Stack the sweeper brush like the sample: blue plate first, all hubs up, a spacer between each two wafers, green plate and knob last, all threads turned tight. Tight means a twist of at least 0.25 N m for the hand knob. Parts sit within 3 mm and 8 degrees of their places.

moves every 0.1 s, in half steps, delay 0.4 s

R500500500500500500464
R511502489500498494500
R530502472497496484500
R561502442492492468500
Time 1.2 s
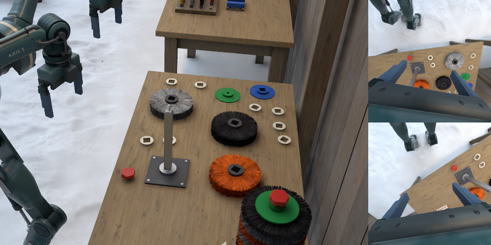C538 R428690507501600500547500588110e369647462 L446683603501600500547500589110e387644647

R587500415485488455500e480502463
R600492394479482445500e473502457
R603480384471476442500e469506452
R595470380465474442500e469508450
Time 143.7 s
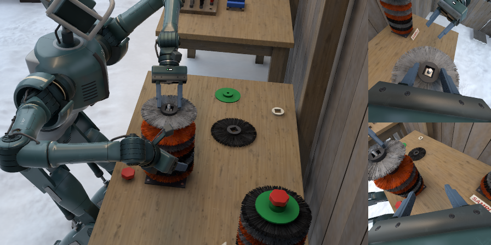C538 R500737506547567557577500436074e400707478 L498726555505567426400500494052e494675669

hold
L500504500502500502522
hold
hold
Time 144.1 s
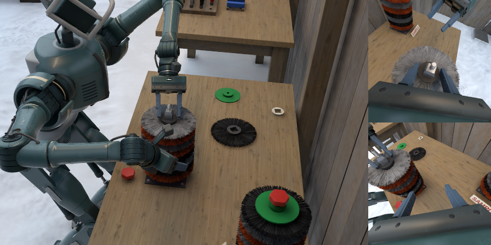C538 R500737506547567557577500436074e400707478 L498734555505567426400500493052e494675667

hold
hold
hold
hold
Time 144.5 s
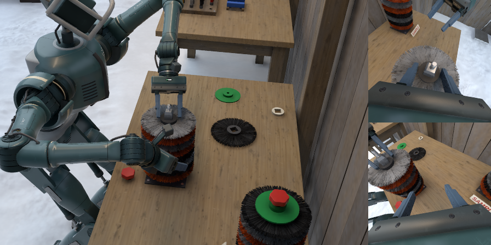C538 R500737506547567557577500436074e400707478 L498734555505567426400500493061e494675667

hold
L500500504
L499496516
L500490536e490494537
L504482566500498500500e486498571
L507478592500496500500
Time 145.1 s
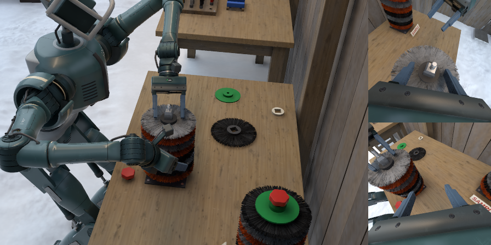C538 R500737506547567557577500436074e400707478 L498734555505567426400500493074e494675667

L516480607500494500500
L527484611500492500500
L538494608500490498500
L550504603502488500500
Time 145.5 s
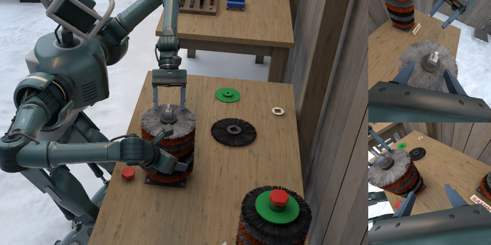C538 R500737505547567557577500436074e400707478 L498732565506567426400500492074e492675675

L564512594502488500500e475556582
L575520588502486500500e476554568
L583530579500484500500e481552551
L586536569500484500500e490554539
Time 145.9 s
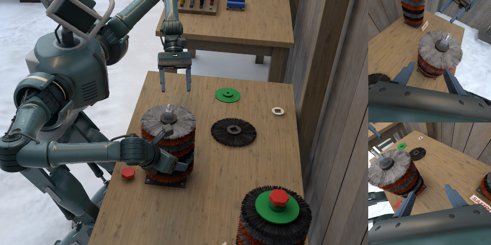C538 R500737506547567557577500436074e400707478 L504729587510566426401500486074e488683699

L592540561500482500500e500554526
L595544554502482500500
L599548550502482500500
L597548544500482500500
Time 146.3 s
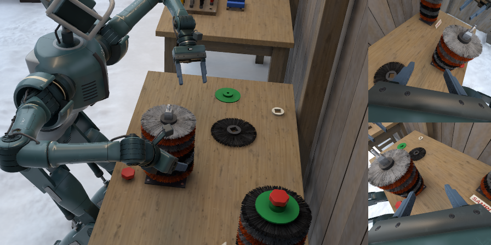C538 R500737506547567557577500436074e400707478 L519734605518567428403499476074e483694714

L599552540500480498500
L600554538500480498500
L600554536500480500500
L598552534500478500500
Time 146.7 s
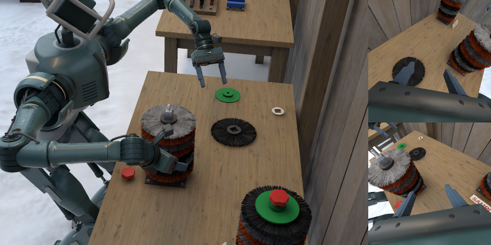C538 R500737506547567557577500436074e400707478 L539744617526567431407499464074e484704718

L598554534500478500500
L598554534500478500500
L600554536500478500500
L598554536500476498500
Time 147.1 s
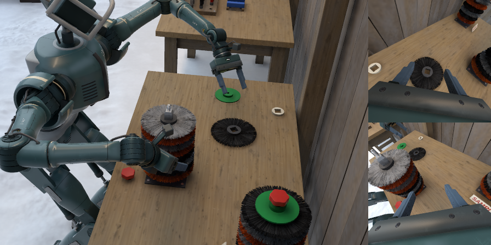C538 R500737506547567557577500436074e400707478 L560755625536567435413499451074e488708715

L598552538500474498500
L599552542500472500500
L595548548500472500500
L587544551500474500500
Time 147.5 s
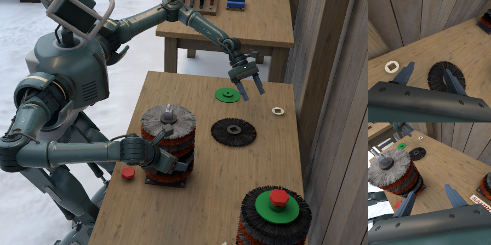C538 R500737506547567557577500436074e400707478 L581766633545567442421499438074e495712708

L567532542500478498500
L542520528500484498500
L521506515
hold
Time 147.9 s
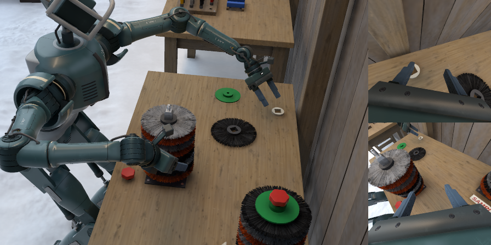C538 R500737506547567557577500436074e400707478 L601777642555568451434500425074e502720698

hold
L500500498
hold
hold
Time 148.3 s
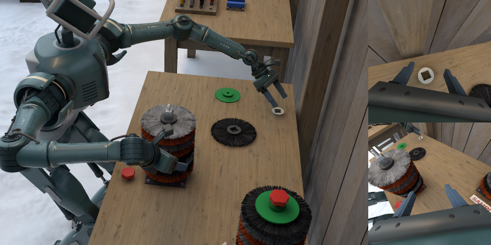C538 R500737506547567557577500436074e400707478 L608781648560567457441500419074e506725692

L500510500
L500524502
L500538502
L500544502
L500538500
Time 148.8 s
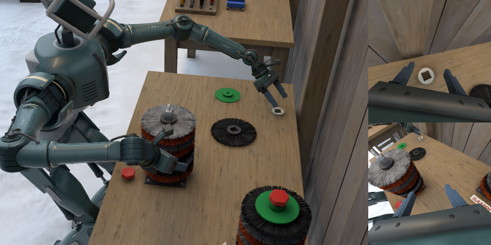C538 R500737506547567557577500436074e400707478 L608781648560567457441500419074e506725692

L500528500500500500460
L500514500500500500460
L500506500500500500460
L500500502500500500460
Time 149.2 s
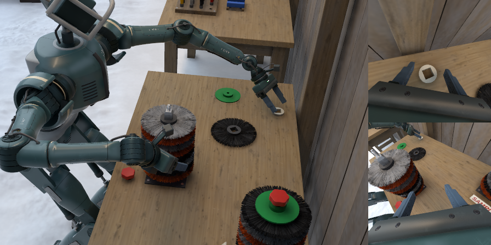C538 R500737506547567557577500436074e400707478 L608789648560567457441500419074e506729691

L500500502500500500460
L500500500500500500490
L500500500500500500490
L500500500500500500490
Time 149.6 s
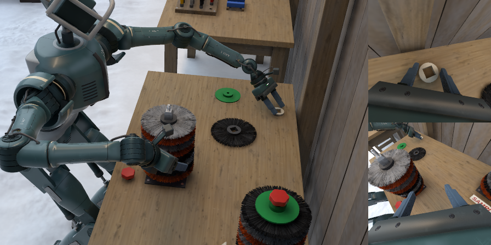C538 R500737506547567557577500436074e400707478 L608791648560567456441500419050e506732690

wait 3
L494486494500504500500
L485470487500508500500
L468446472500516500500
L453430457500522500500
L443422447500524500500
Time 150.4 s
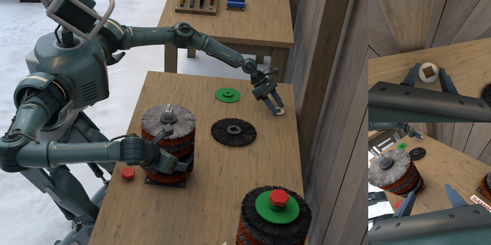C538 R500737506547567557577500436074e400707478 L608791648560567456441500419048e506732690

L436424442500526500500
L432428440500528502500e483452523
L430428438498528500500
L430430438498526500500
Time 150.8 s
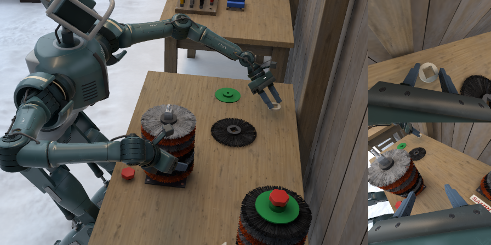C538 R500737506547567557577500436074e400707478 L601780641555567450432500427048e504725695

L430434436500526500500
L430436436500528500500
L426438436500528500500
L424440436500528502500
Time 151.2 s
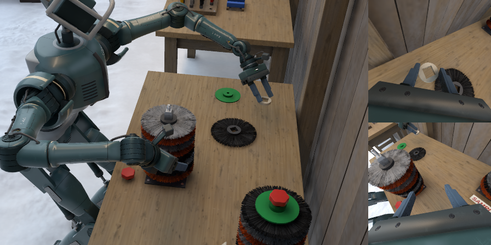C538 R500737506547567557577500436074e400706478 L585763627543567439418500443048e500714701

L424438434500530500500
L424442434500530500500e501474486
L424444434500530500500e503474482
L422446434500530502500e505474478
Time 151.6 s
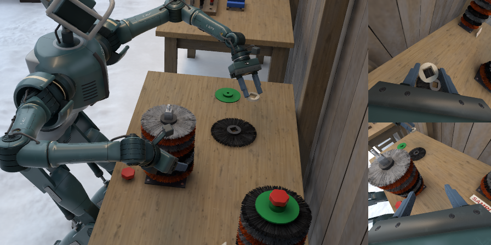C538 R500737506547567557577500436074e400706478 L572751615532567433410500457048e499710702

L422446434498532500500
L420448435498532500500
R500500500 L420452435500532500500
L420454435500534500500
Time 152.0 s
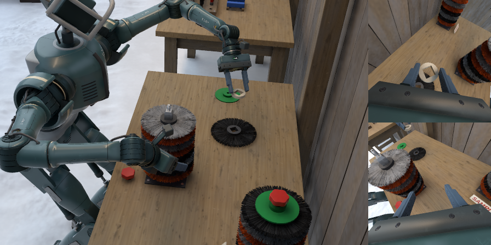C538 R500737506547567557577500436074e400707478 L556739602517567428403500477048e499705700

L418454435500536500500
L418458437500536500500
L418462435500536500500e513480441
L418468437498536502500e510482439
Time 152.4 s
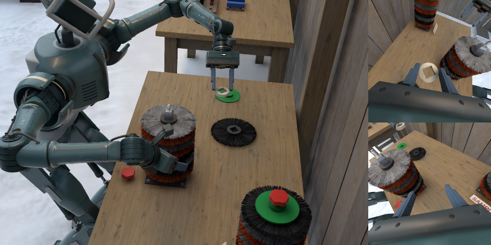C538 R500737506547567557577500436074e400707478 L539729588500567426400500501048e501700693

L420472441498538502500
L425478444498538500500
L429482446500538500500
L433490450500536500500
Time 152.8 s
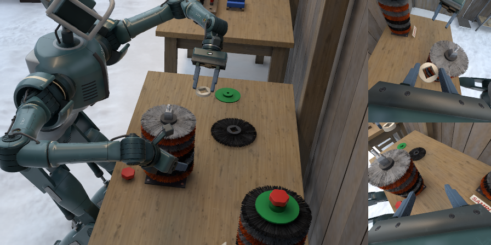C538 R500737506547567557577500436074e400707478 L522720574480568429404500527048e504697683

L441496457498532500500
L456500469498526500500
L473500482500516500500
L488502493500508500500
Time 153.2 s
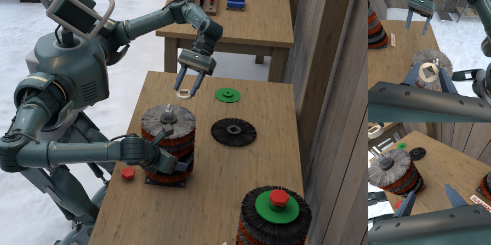C538 R500737506547567557577500436074e400707478 L506716562461567437415500552048e506695669

L496500498
hold
hold
hold
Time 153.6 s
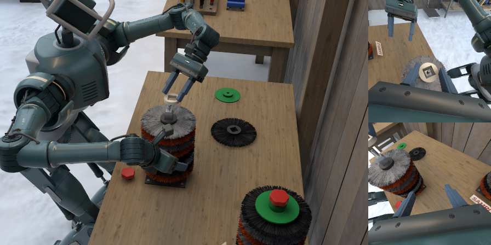C538 R500737506547567557577500436074e400707478 L498716556452567444424500565048e506696658

L498510498
L494522496
L492534494
L494538496
L496536498e504510504
L498534498e504510504
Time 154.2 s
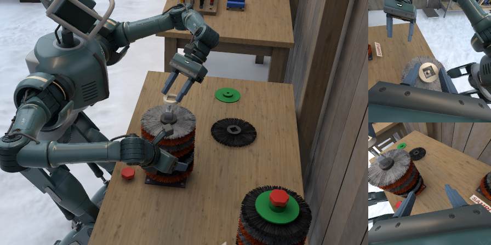C538 R500737506547567557577500436074e400707478 L498716556451567444425500566048e506697658

L500530498e504510502
L500532500e504512504
L500528502
L500522500
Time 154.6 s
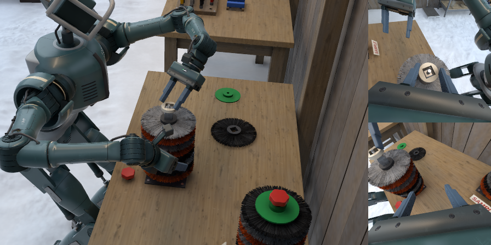C538 R500737506547567557577500436074e400707478 L496724555451567444425500566048e508700658

L500512500
hold
hold
L500500500500500500526
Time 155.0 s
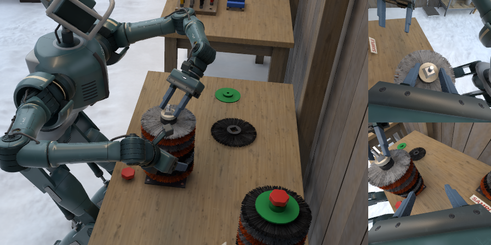C538 R500737506547567557577500436074e400706478 L496730555451567444425500566048e508702659

hold
hold
hold
hold
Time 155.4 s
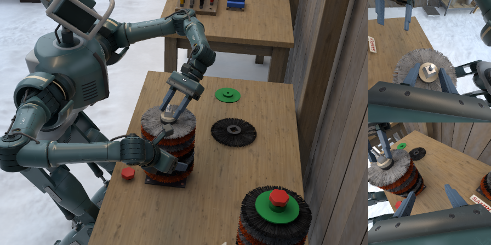C538 R500737506547567557577500436074e400706478 L496732555451567444425500566048e509703659

hold
hold
hold
L502498502
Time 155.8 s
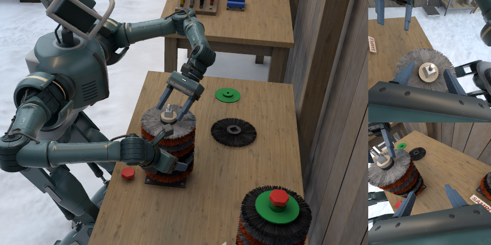C538 R500737506547567557577500436074e400706478 L496732555451567444425500566074e509703659

L511496511
L522490527
L543482550
L560476567
L573478578500498500500
L575482582e495500548
L575488582500496500500
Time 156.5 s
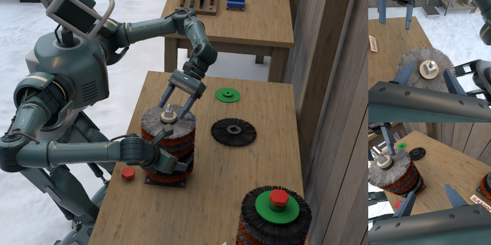C538 R500737506547567557577500436074e400706478 L498731558451567444425500566074e509703661

L577496582500494500500
L579512577500490500500
L578528573502486500500
L574548566502480500500
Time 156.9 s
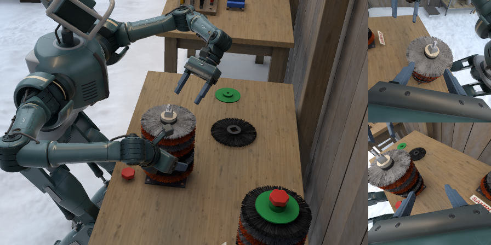C538 R500737506547567557577500436074e400707478 L512726573452567444424500565074e508704671

L567566556500474500500e491528549
L561582546500468500500e489530551
L554590537500464500500e487530549
L548592529502462500500e487536545
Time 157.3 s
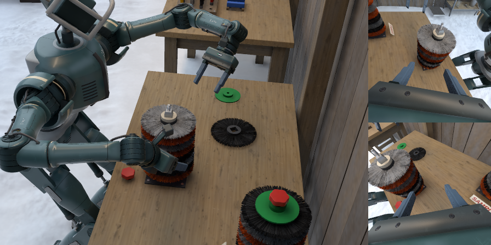C538 R500737506547567557577500436074e400707478 L530729592457567440419500558074e507708683

L542588526502462500500e486536541
L537582524500462500500e484530539
L537578522500462500500e484520533
L537574524500462500500
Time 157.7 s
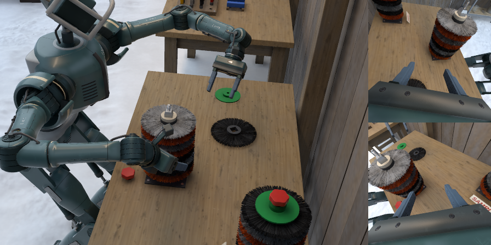C538 R500737506547567557577500436074e400707478 L542744600470567432409500540074e505713690

L537570524500460500500
L536562526500462500500
L534556526502464500500
L525542521502474500500
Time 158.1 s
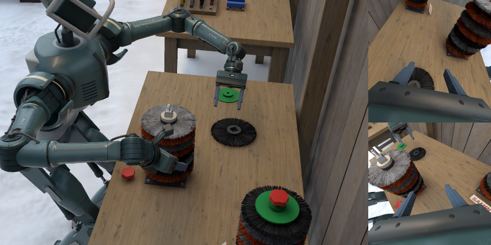C538 R500737506547567557577500436074e400706478 L550762605489567426401499514074e502719698

L517526515500482500500
L508512508
hold
hold
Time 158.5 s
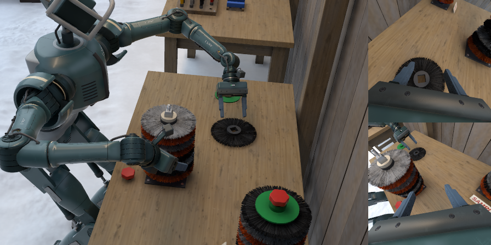C538 R500737506547567557577500436074e400707478 L557775611509567426401499487074e500723703

hold
hold
L500512500
L500526500
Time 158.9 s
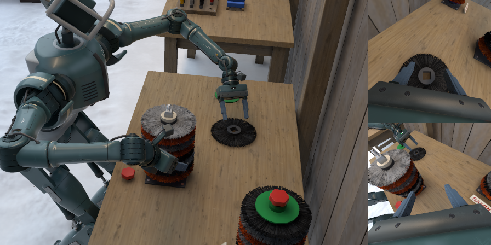C538 R500737506547567557577500436074e400707478 L560779613515567427402500479074e499724704

L500542500500498500500
L500548500
L500542500
L500528500500500500460
L500514500500500500460
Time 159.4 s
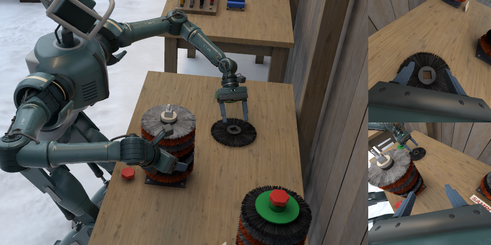C538 R500737506547567557577500436074e400707478 L560784613515567427402500479074e500726703

L500506500500500500460
L500502500500500500460
L500500500500500500460
L500500500500500500490
